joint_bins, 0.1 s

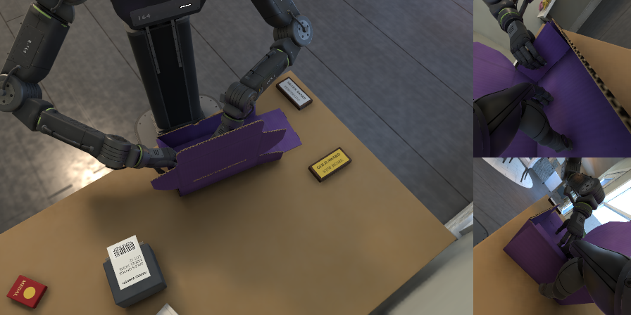R joints 37 52 -60 103 91 -49 -66, 441 -133 37, 17 13 -98, -4 99 12, 36, tips 12 16 105, 17 64 105, 3 64 105, -11 63 102, -23 65 92. L joints 30 33 -60 108 38 -55 -13, 442 28 15, 20 6 -98, -35 94 -1, 71, tips 14 3 104, 18 -81 105, 3 -81 105, -11 -81 102, -23 -82 89. Torso joints 736. Base. Camera 970 -151 1038, -43 19 -88, 38 92 1

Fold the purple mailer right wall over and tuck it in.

127 128 128 127 129 129 125 95 128 130 128 128 128 128 128 128 128 128 127 128 128 126 128 128 128 128 128 128 128 128 178 128 128 128 128 128 128 128 128 128 128 128 128 128 128 128 128 128 128 128
